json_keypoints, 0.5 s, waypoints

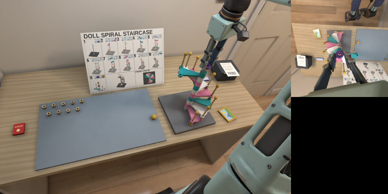R 417 -363 328, 0 0 -100, -10 99 0, 31. Base. Camera 62 152 770, 52 -37 -77, -47 -88 10
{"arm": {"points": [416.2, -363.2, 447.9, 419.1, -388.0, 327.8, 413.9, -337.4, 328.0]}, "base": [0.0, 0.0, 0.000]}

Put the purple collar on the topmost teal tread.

{"arm": {"points": [416.2, -363.1, 424.2, 418.9, -385.6, 304.1, 414.2, -340.1, 304.2]}, "base": [-0.1, 0.0, 0.000]}
